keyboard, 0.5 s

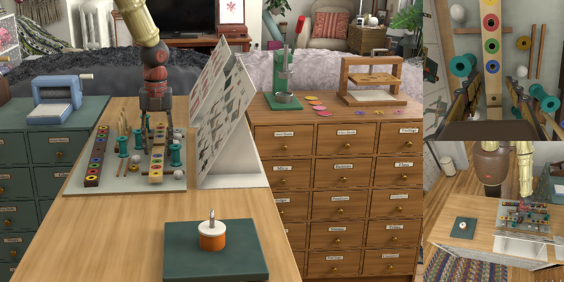R -166 525 1292, -2 100 -1, -100 -2 -7, 52. Base. Camera 574, 0 37 93, 100 1 0

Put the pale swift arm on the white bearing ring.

> f7 w1 e1 x30
